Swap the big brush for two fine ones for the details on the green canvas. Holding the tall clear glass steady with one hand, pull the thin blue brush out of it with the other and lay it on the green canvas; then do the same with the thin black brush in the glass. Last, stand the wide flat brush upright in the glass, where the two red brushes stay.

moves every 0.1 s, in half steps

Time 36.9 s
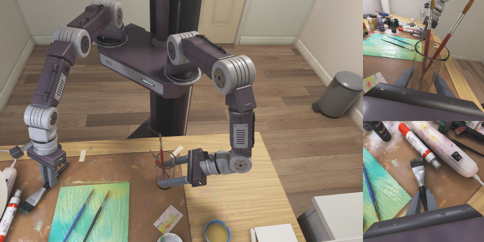C549 R402696346487596474410499543018e420606423 L496684353413550504505500600060e540596380

R528478544
R542484569
R551490583
R553496590
R552500588
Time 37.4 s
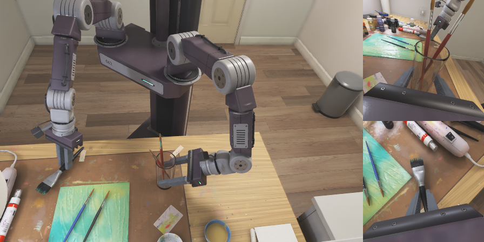C549 R412692361486595473410499543018e426584429 L496684353413550504505500600060e540596380

R548502580
R542504571
R535510558
R525518541
R514520526
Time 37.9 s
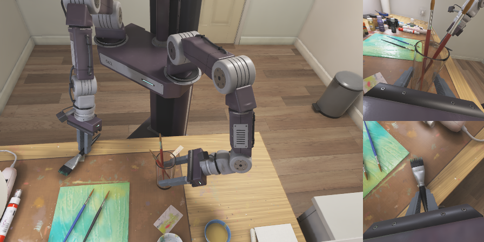C549 R423694379487595474410499543018e432576434 L496684353413549504505500600060e540596380

R505518514
R500512506500500498534
hold
R500500502
hold
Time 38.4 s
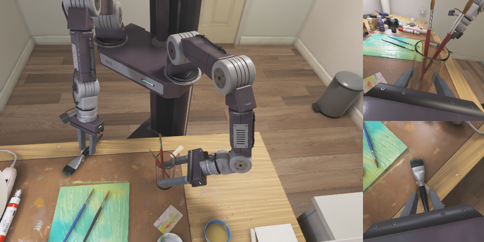C549 R424697381487596474410500543050e432578433 L496684353413550504505500600060e540596380

hold
hold
R497492497502500500500
R492484492505500497500
R485478478514500495500
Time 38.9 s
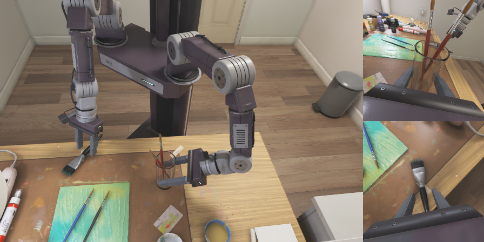C549 R423695380488596476410499543052e431578433 L496684353413549504505500600060e540596380

R479480460523500489500
R480484449529500485500
R479492451527500484500
R480496458521500489500
R484496467517500492500
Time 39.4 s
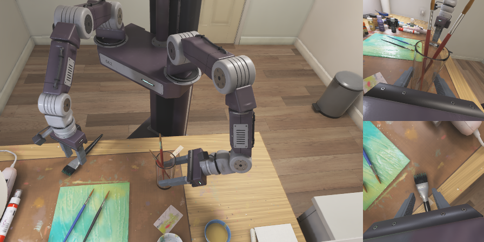C549 R418692368499600499410499543052e425595425 L496684353413550504505500600060e540596380

R488496481510500494500
R494498492
R496498499500500500500
hold
hold
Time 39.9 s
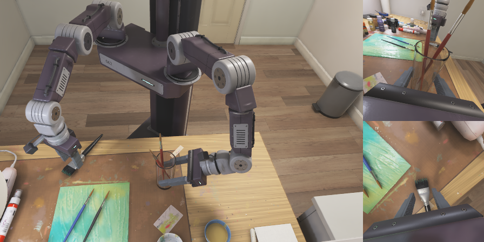C549 R416692365501600504410500543052e423605423 L496684353413550504505500600060e540596380

hold
R500510502
R500524502
R499526504498502500500
R499518504
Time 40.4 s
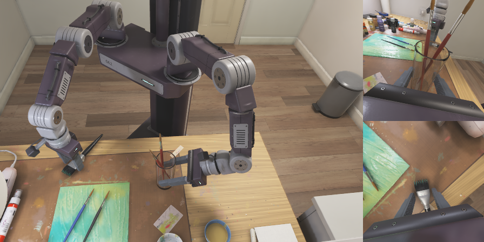C549 R416697365501600503410500544052e423607423 L496684353413550504505500600060e540596380

R499508504
hold
hold
R500498502500500500477
hold
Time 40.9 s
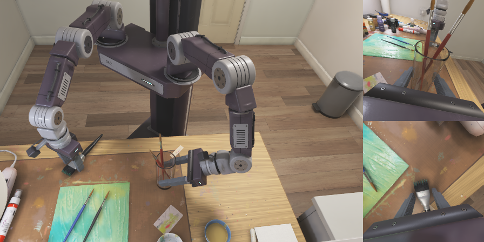C549 R416698365501600503410500544052e423607423 L496684353413550504505500600060e540596380

hold
hold
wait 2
R500496502
R500484502
R500468502
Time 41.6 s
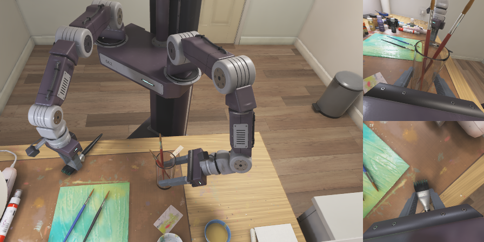C549 R416696365501600503410500544038e423606423 L496684353413550504505500600060e540596380

R501446504
R501432504
R499440504
R499458504
R499478504
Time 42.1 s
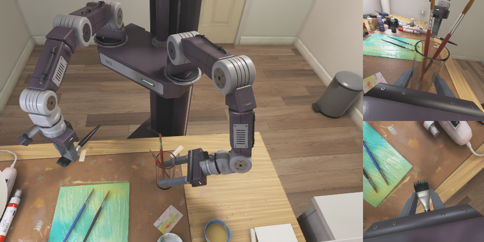C549 R416682365501600503410500544038e423598424 L496684353413550504505500600060e540596380

hold
hold
hold
hold
R510484502494496499500
R521466499488492497500
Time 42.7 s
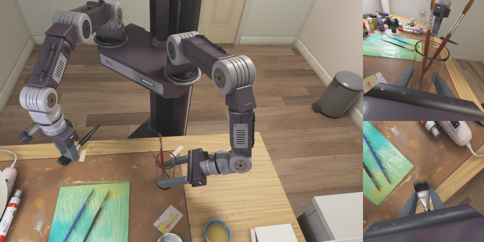C549 R418680365502600500409502542038e423596425 L496684353413550504505500600060e540596381

R536442495481486495500
R550424492473482493500
R558412492469478492500
R560412493469478492500
R560414493469478490500
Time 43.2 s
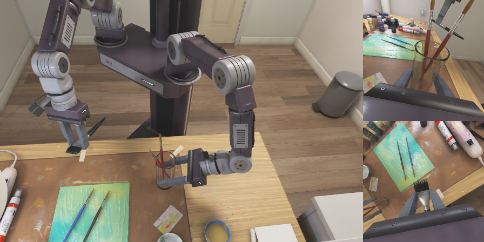C549 R432660362510596476404516523038e428573437 L496684353413549504505500600060e540596380

R558414492469478490500
R558416492469478492500
R560418493469478492500
R560420493469478490500
R560424493469476490500
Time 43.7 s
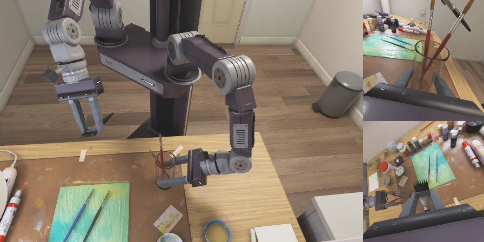C549 R448638359524585453403526497038e431559450 L496684353413549504505500600060e540596380

R560428493467476492500
R560430493467478492500
R559432494468478490500
R561434495469478490500
R561438495469476492500
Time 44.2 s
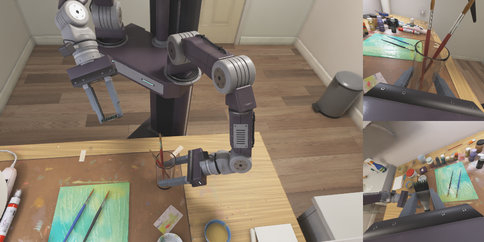C549 R464620357541566437409528470038e433554459 L496684353413550504505500600060e540596380

R561440495467476492500
R561444497467476492500
R561446497467476492500
R561448497467478492500
R561452497468478490500
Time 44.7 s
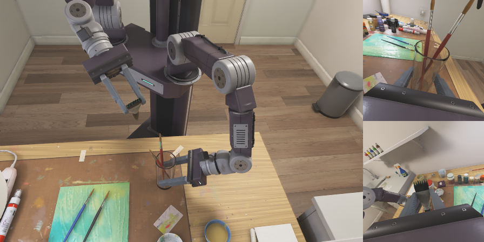C549 R481607355559544432420521444038e434553461 L496684353413549504505500600060e540596380

R560456499468476490500
R558456498465478491500
R558458500465478491500
R557460502467478492500
R555464502469478492500
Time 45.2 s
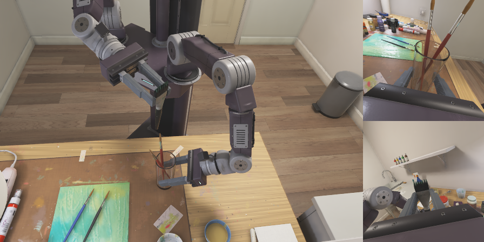C549 R496596355575519436434507425038e437556456 L496684353413549504505500600060e540596380

R553468503471480493500
R540476504477484494500
R526484505484490496500
R512490503492494498500
hold
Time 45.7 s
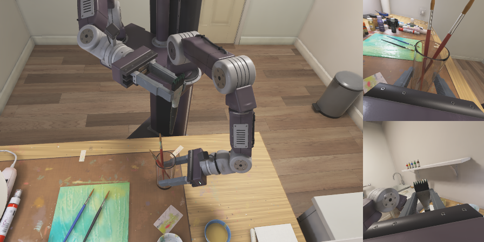C549 R504592355582507443443498418038e439560451 L496684353413549504505500600060e540596380

hold
hold
R497510503
R495526503500500498500
R494550500
